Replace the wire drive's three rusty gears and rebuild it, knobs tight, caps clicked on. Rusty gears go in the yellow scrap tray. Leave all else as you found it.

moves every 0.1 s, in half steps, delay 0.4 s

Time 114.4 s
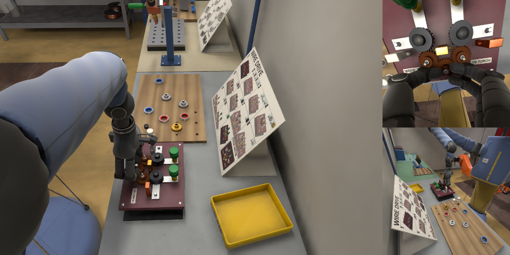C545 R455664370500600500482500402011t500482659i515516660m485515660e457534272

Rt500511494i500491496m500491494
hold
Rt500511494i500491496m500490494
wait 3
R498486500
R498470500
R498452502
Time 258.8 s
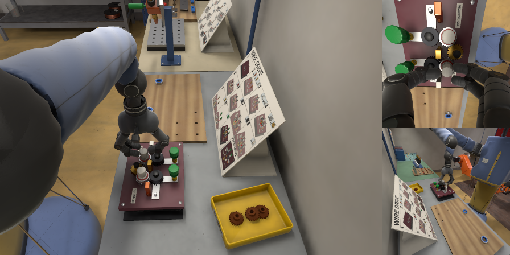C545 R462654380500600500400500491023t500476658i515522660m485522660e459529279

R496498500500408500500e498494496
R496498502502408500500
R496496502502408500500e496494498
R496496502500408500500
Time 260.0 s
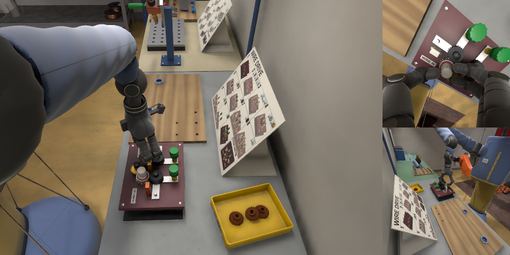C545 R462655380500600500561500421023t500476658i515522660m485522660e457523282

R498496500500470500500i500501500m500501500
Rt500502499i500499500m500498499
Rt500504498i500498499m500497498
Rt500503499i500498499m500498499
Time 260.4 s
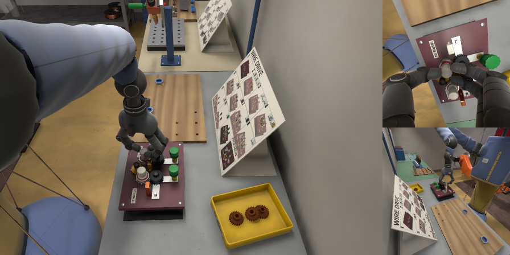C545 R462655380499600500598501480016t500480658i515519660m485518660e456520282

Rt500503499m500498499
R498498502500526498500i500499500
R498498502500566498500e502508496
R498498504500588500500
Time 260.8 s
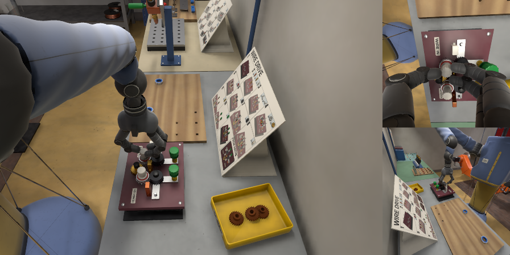C545 R462654379499600500600501493015t500479658i515517659m485517659e456520282

R498498504500594500500t500503499i500499500m500497499
R500498502500596500500t500503499i500498500m500496499e503514492
R498498502500594500500t500503499m500495498
R498500502500594500500t500504499i500498499m500495498
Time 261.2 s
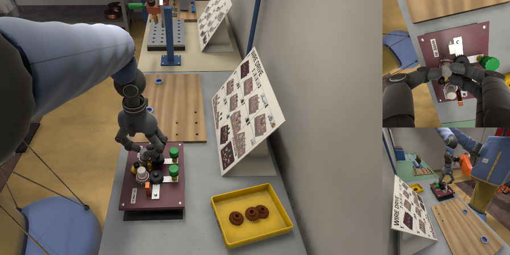C545 R462654379500600500595500470014t500480658i515516659m485517659e456520282

R498500502500596500500t500505498i500497498m500494497e503514494
R498500502498596500500m500493497
R498500502498594500500t500506498i500496498
R498500502500594500500m500492497e503516492
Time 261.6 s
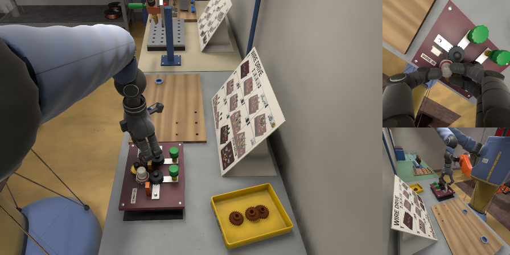C545 R462654380500600500551500414013t500481658i515515659m485517660e456523281

R498500502500594500500i500495498
R498500502500594500500t500506497m500491496
R498500502500594500500e503514494
R496500502498594500500t500507497i500494497m500490495
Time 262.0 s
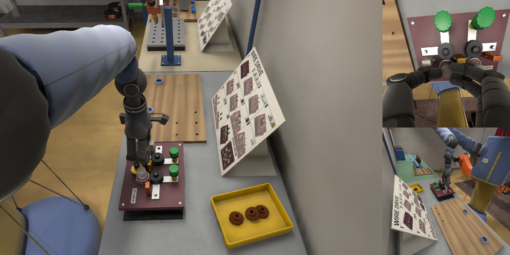C545 R462654380500600500481500402013t500481658i515516659m485518660e457526280

R496500502498594500500e504512496
R496500502500594500500t500508496i500493496m500489494
R496500502500596498500e503516494
R496500504500596500500
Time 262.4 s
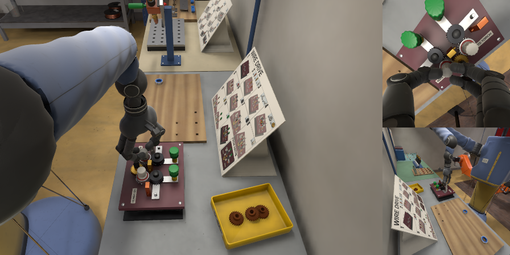C545 R462654379500600500420500440013t500481658i515516660m485518661e458528279

R496500504500594500500t500509495i500492496m500488494e502510496
R496500504500594500500
R496500504498594500500t500510495i500491496
R498500504498594500500e506516495
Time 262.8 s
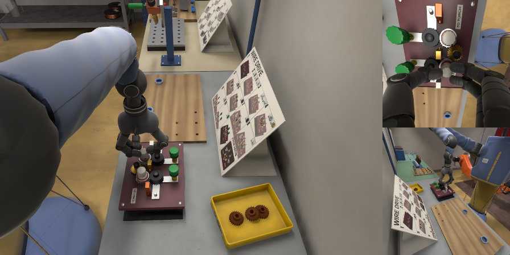C545 R462654379500600500400500508013t500481658i515516660m485518660e458530278

R498500504500596500500t500512494i500491495m500487493e502510496
R498500504500596500500
R498500504500594500500e503516494
R498500504500594500500
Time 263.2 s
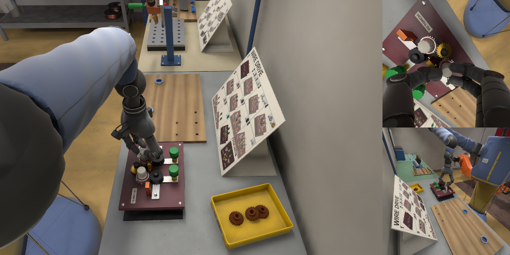C545 R462654379500600500431500572013t500481658i515515660m485517660e459532278

R498500504500594500500t500511495i500492496m500488494e501512494
R498500504500594500500
R498500504500596500500t500507497i500495497m500492496e501512494
R498500504500596500500t500502499i500499499m500498499
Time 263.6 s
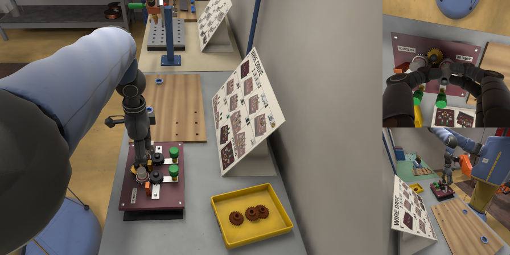C545 R462654379500600500497500600013t500481658i515515660m485517660e460534277

R498500504500586500500t500499500i500501500m500501500
R498500502500550500500t500497500i500503500m500503500
Rt500496500i500505500m500505500
Rt500496500
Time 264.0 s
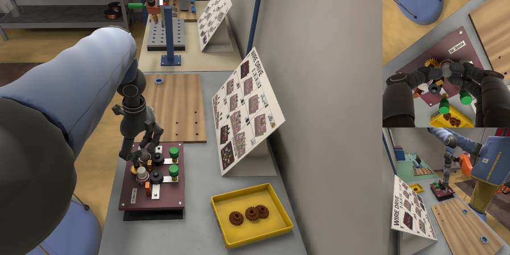C545 R462654379500600500564500577013t500481658i515515660m485517660e460536277

Rt500498500i500504500m500503500
hold
hold
R498496502500476500500e498496498
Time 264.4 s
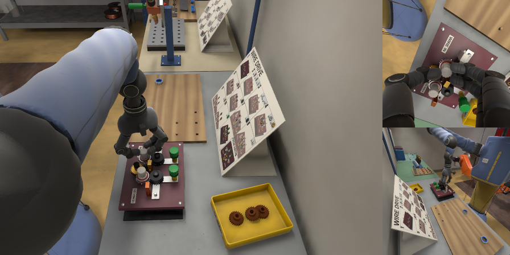C545 R462655379499600500589500545018t500478658i515518660m485520660e461538277

R498496502500438500500
R496498500500414500500e498496498
R496500500500408500500
R498498500500408500500t500500501i500501501e498496498
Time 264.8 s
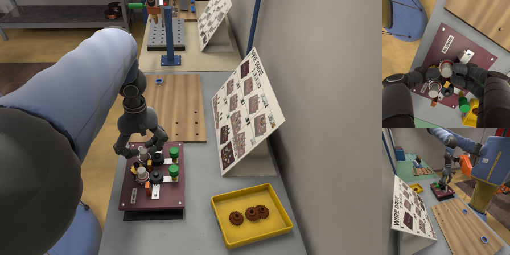C545 R462655379500600500588500547023t500476658i515521660m485522660e461538276

R500496500500408500500e496492496
R500496502502408498500i500501500
R498498502502408500500e496494496
R498498500500408500500
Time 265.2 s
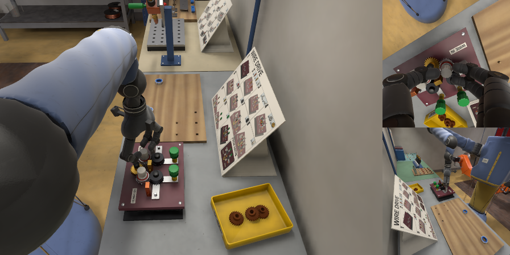C545 R462655379499600500542500591024t500476658i515521660m485522660e460536277

R498496502500408498500
R498498502500408500500e498494500
R500498502500408500500
R500496502500408500500
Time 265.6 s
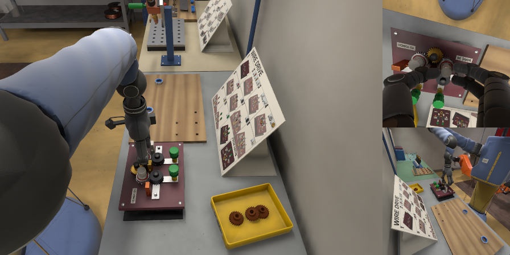C545 R462655379500600500473500596024t500476659i515522660m485522660e459534277

R498498502500408500500e498494498
R498498502500408498500
R496496502500408498500e498494498
R496498502500408500500e498494498
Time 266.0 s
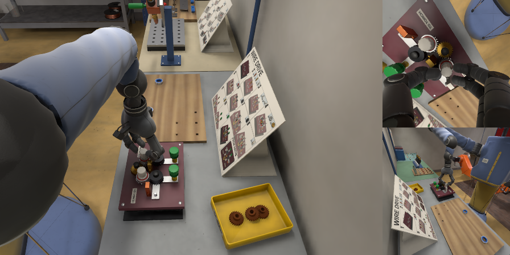C545 R462655379500600500417500555024t500476659i515522660m485522660e459532278

R498498502500408500500
R498498502500408500500e498496496
R498496502500408500500
R496496502500408500500e496490498
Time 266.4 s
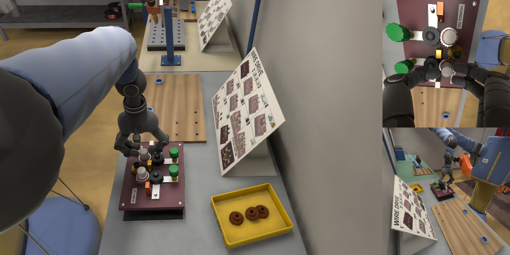C545 R462654380500600500401500487024t500476659i515522660m485522660e459530279

R496496502502408500500
R496498502500406500500e498494496
R496498500500408500500
R496498502500408500500e498494498
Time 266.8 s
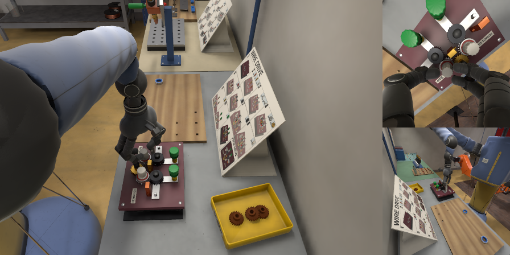C545 R462655380500600500433500426024t500476659i515522660m485522660e458528280

R498498502500408500500
R498496500500408500500e496492498
R496496500500408500500
R496496500502408500500e494490499
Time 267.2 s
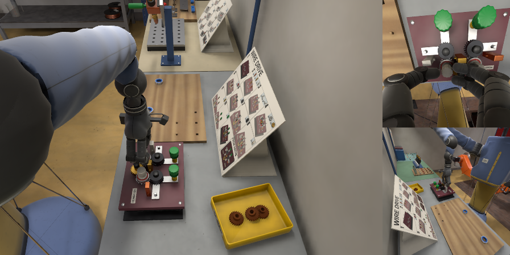C545 R462655380500600500498500400024t500476659i515522660m485522660e458526281

R496498500502408500500t500502499i500499500m500498499
R496498500500408500500t500506499i500495500m500495499
R498498500500408500500t500505500m500495500e498496502
R498496500500426500500t500504500i500495500m500495500
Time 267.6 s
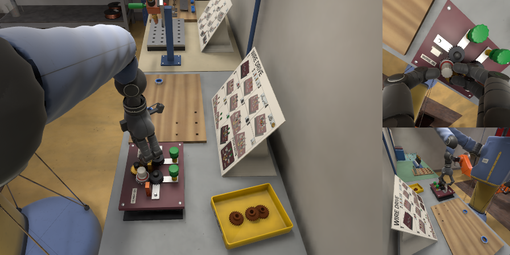C545 R462655380500600500564500423024t500476659i515522660m485522660e457523282

R498496500500462500500t500498500i500501500m500501500
Rt500501498i500499499m500499499
hold
Rt500503499i500498499m500498499
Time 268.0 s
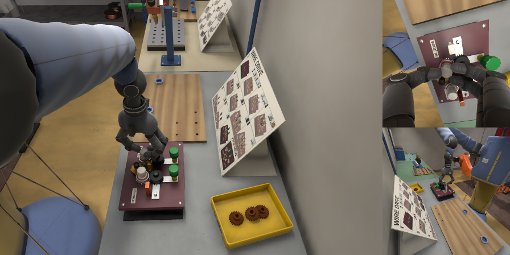C545 R462655380500600500598500482016t500480659i515518660m485518660e456521282

Ri500498500
Rm500498500
R498498502500518498500
R498498502500554498500i500499500m500497499e501508494
R498498502500582500500t500503499
R498498502500592500500i500498500e503516494
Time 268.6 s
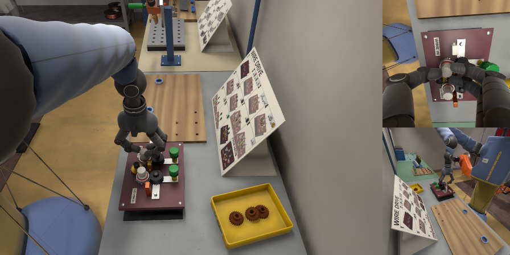C545 R462655379499600500600501491014t500480658i515516659m485517659e456520282

R498498502500594500500t500504499i500498499m500496498
R498498502500594500500i500497499e503514494
R498498502500592500500m500495498
R498500502500592500500t500505498m500494498e504514496
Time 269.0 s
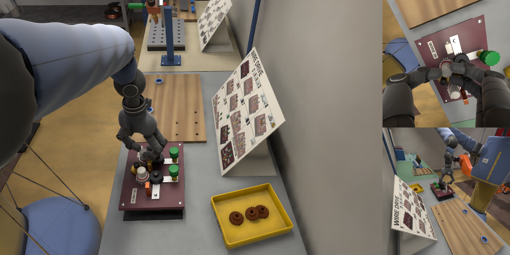C545 R462654379500600500590500456013t500481658i515516659m485517660e456521282

R498500502500592500500i500496498m500494497
R498500502498592500500
R498500502498592500500t500506497i500495498m500493497e506514495
R498500502500592500500
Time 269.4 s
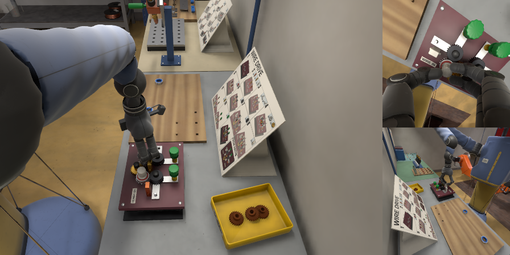C545 R462654380500600500539500408013t500481658i515516660m485517660e457524281

R498500502500592500500t500507497i500494497m500492496e503514492
R498500502500592500500
R498500502498594500500e504512496
R496498502500594500500t500508496i500493497m500491496
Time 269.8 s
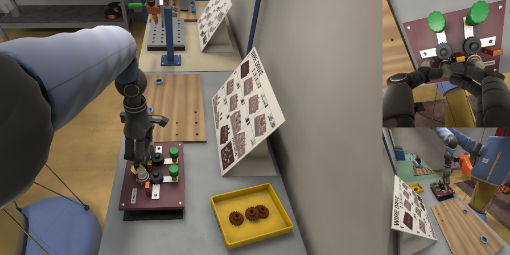C545 R462654380500600500470500405013t500481658i515516660m485517660e458526280

R496498502500592500500e501514494
R496500502500592500500t500509495i500492496m500490495
R496500502498592500500e504512498
R496500504498592500500
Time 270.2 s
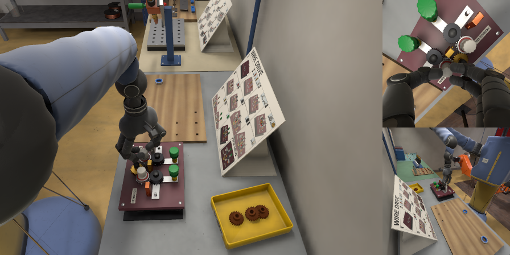C545 R462654379500600500414500448013t500481658i515516660m485518660e458528279

R496500504500592500500t500511494i500491495m500489494e502510496
R496500504500592500500
R496498504500592500500
R496498504500592500500e503516494
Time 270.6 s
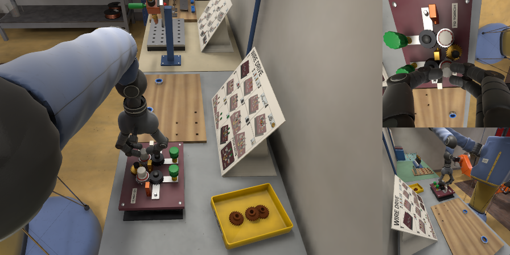C545 R462654379500600500401500516013t500481658i515516660m485517660e458530278

R496498504498592500500
R496498504498592500500e504512498
R496498504500594500500
R496498504500594498500e501512494
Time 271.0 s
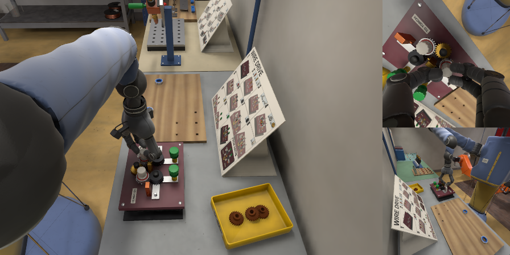C545 R462654379500600500436500577013t500481658i515516660m485517660e459532277

R496498504500592500500
R498498504500592500500e502510496
R498498504500592500500t500505497i500496498m500494497
R498498504500592500500t500500499i500499500m500499500e502512496
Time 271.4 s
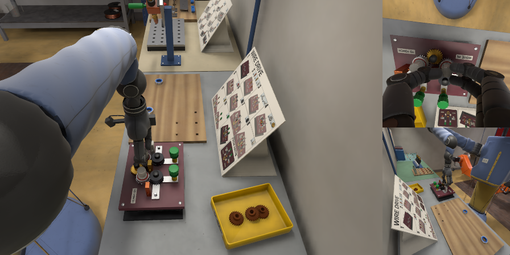C545 R462654379500600500502500600013t500481658i515516660m485517660e460535277

R498498504500580500500t500498500i500502500m500502500
R496498504500544500500t500497500i500504500m500504500
R496500502500514500500t500496500i500505500m500505500
Ri500505500m500504500
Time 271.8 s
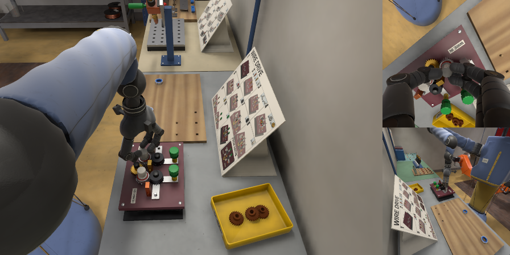C545 R462654379500600500567500574013t500481658i515516660m485517660e460536277

hold
R498496500500488500500t500500501
R498496500500452500500t500500501e496494498
R498496500500420500500
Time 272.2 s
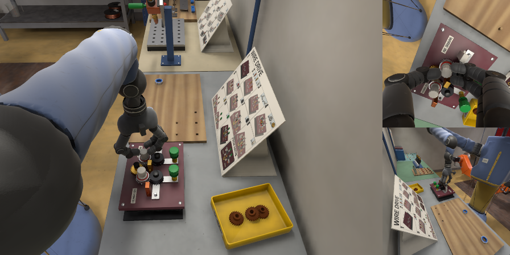C545 R462655380500600500590500544019t500478658i515519660m485520660e461537277

R498498502500408498500
R498498502500408498500e498494498
R498498500500408500500
R498496500500406500500e498496496
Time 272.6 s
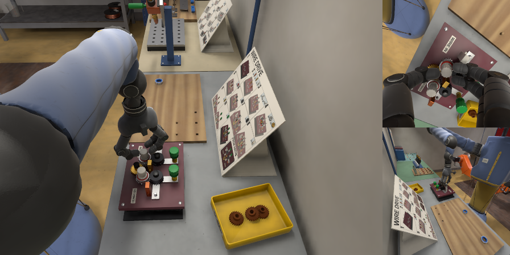C545 R462655379499600500581500558023t500476659i515522660m485522660e460536277

R498498500500408500500
R498498502500408500500e498494498
R500498502500408500500
R500496502500408500500e496492498
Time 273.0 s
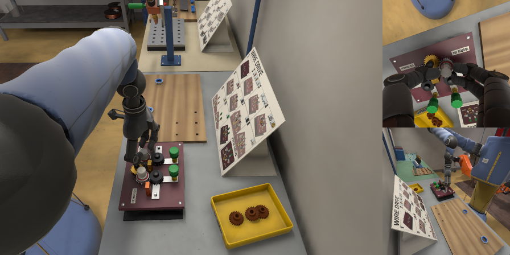C545 R462655379500600500524500597023t500476659i515522660m485522660e460535277

R498498502500408500500
R498496502500406500500
R498496502500408500500e498494498
R498498502500408500500
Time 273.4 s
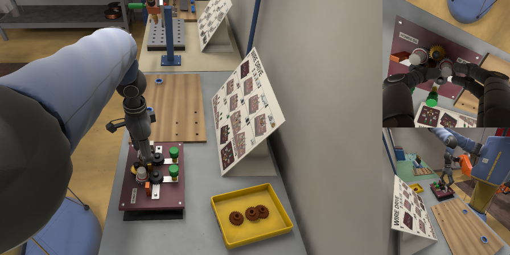C545 R462655379500600500455500589023t500476659i515522660m485522660e459533278

R498498502502408500500e496492498
R498498502502408500500
R498496500500406498500
R496498502500408498500e498496500
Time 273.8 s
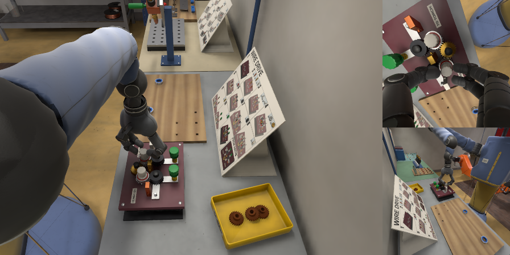C545 R462655379500600500407500538023t500476659i515522660m485522660e459531279

R496498502500408500500
R498496502500408500500e496492498
R498496502500408500500
R496496502500408500500e498494498
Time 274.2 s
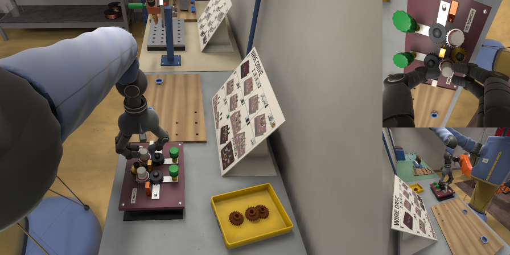C545 R462655379500600500405500468023t500476659i515522660m485522660e459529279

R496498502500408500500
R496498502500408500500e498494498
R496498500502408500500
R496496500502406500500e494492497
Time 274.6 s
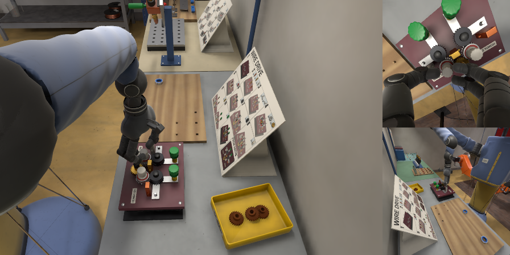C545 R462655380500600500449500414023t500476659i515522660m485522660e458527280

R496498500500408500500
R496498502500408500500
R498498502500408500500e498494500
R498496500500408500500t500505500i500495500m500495500
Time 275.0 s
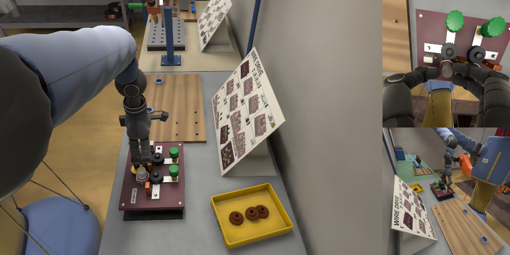C545 R462655380500600500518500402023t500476659i515522660m485522660e457525281

R496496500500408500500e496492498
R496498500500414500500t500505500i500495500m500495500
R498496500500446500500t500499500i500499500m500499500
Rt500501498i500499499m500498498
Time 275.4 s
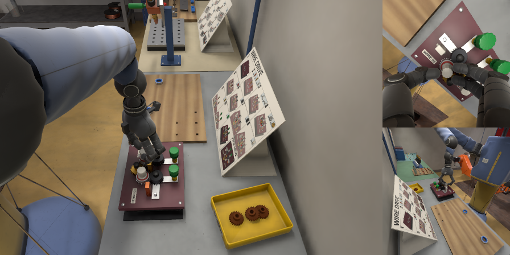C545 R462655380500600500578500437023t500476659i515522660m485522660e457522282

Ri500499499
Rt500503499i500498500m500497499
R498498502500506500500i500498500
R498498502500540500500e500504496
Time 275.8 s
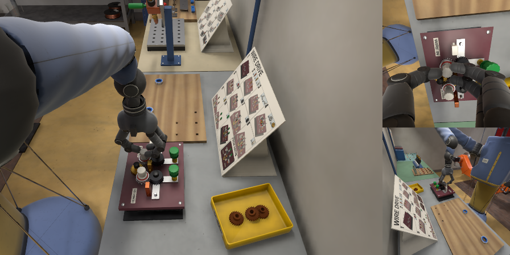C545 R461655380500600500600500491015t500480659i515517660m485518661e456521283

R498498502500576498500t500503499m500497499
R498498502500590498500
R498500502500592500500i500498499m500496499e505516491
R498500502500592500500t500503499m500496498
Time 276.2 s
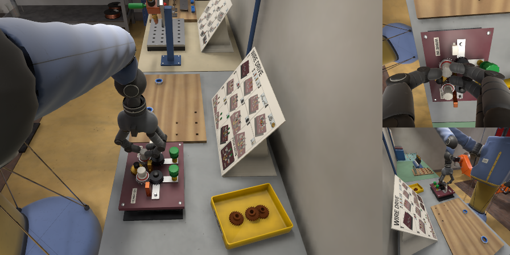C545 R462655379499600500600501490014t500480658i515516660m485517660e456521282

R498500502500592500500t500504499m500495498e503514494
R498500502500594500500i500497499
R498500502500592500500e503516494
R498500502500592500500t500505498i500496498m500494497
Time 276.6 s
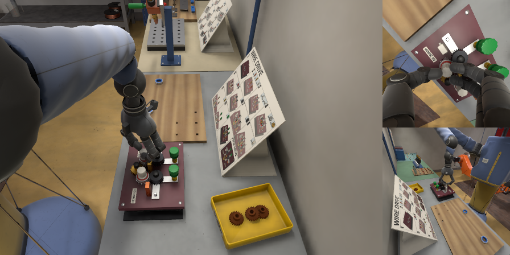C545 R462655380500600500574500433013t500481658i515516660m485517660e456523282

R498500502500592500500e503514494
R498500502500592500500t500506497i500495497m500493497
R496500502498592500500
R496500502498592500500t500507497i500494497m500492496e506514495
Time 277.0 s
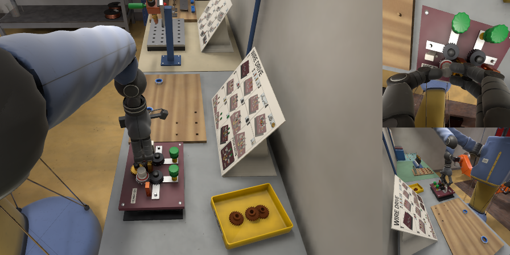C545 R462655380500600500512500401013t500481658i515516660m485518660e457525281

R496500502500592500500
R496500502500592500500e501512494
R496500502500592500500t500508496i500492496m500491496
R496500502500592500500e502512496
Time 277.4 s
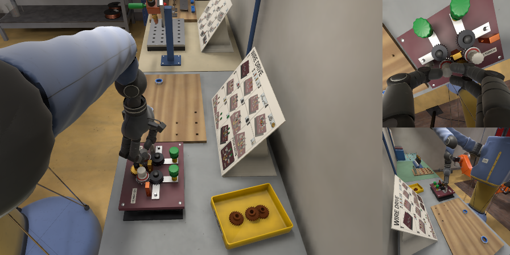C545 R462655379500600500445500417013t500481658i515516660m485518660e458527280

R496500504500594500500t500509496m500490495
R496500504498594500500
R496500504498592500500t500510495i500491495m500489495e506514497
R496500504500592500500
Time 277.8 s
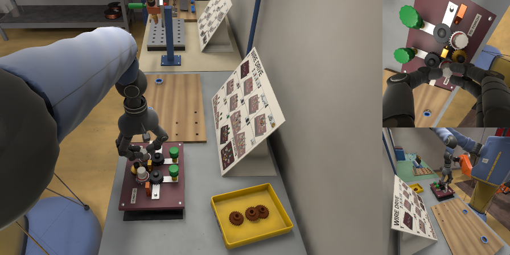C545 R462655379500600500404500473013t500481658i515516660m485518660e458529279

R496500504500592500500t500511495i500490495e501512494
R496500504500592500500
R496500504498592500500e504512498
R496500504498592500500t500510495i500491495
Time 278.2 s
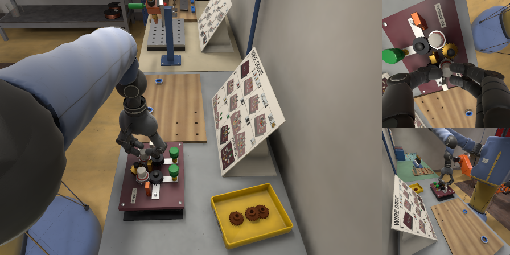C545 R462655379500600500410500543013t500481658i515516660m485518660e459531278

R496500504500592500500e502510496
R498500504500592500500i500492495m500490495
R498500504500592500500
R498500504500592500500t500509496m500491495e503516492
